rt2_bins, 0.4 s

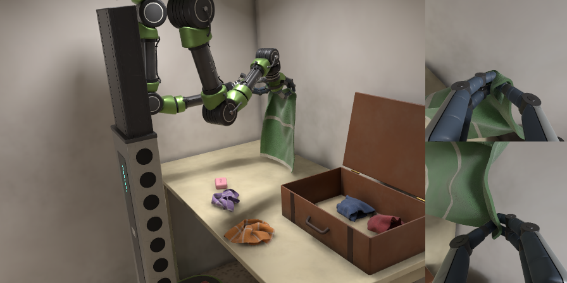R 605 -12 412, 80 32 -50, 46 19 87, 0, tips 0 -6 145, 12 7 148, -12 5 148. L 599 157 410, 98 -1 -22, 17 -58 79, 0, tips 0 4 144, 12 -8 147, -12 -5 147. Base. Camera -469 -1557 815, 38 87 -31, 90 -43 -9

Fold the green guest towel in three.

0 128 128 128 128 128 128 254 128 128 128 128 128 128 128 128 128 128 129 128 162 116 117 255 128 128 128 128 128 128 128 128 128 128 128 128
